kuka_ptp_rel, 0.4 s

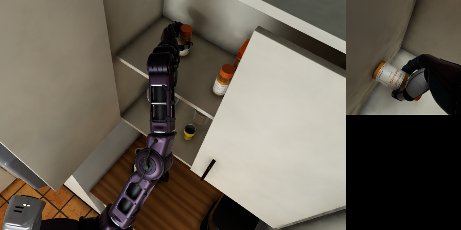R joints -26 145 50 39 96 -57 -60, 557 -463 1775, 44 -84 -31, 89 46 0, 38, tips 13 12 105, 18 63 106, 3 61 106, -11 58 103, -23 60 92. Torso joints 927. Camera -51 -267 2359, 49 -17 -86, -17 -98 9

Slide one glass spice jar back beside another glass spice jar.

PTP_REL {A1 -0.79, A2 1.34, A3 0.78, A4 -3.18, A5 1.02, A6 -0.66, A7 -1.99}
GRIP(20.7)
SET_thumb({thumb_x 1.3, thumb_y 14.3, thumb_z -3.7})
SET_index({index_x -0.9, index_y -7.4, index_z -1.7})
SET_middle({middle_x -0.1, middle_y -5.0, middle_z -0.8})
SET_ring({ring_x 0.0, ring_y -3.2, ring_z -0.9})
SET_little({little_x -0.1, little_y -0.2, little_z 0.0})
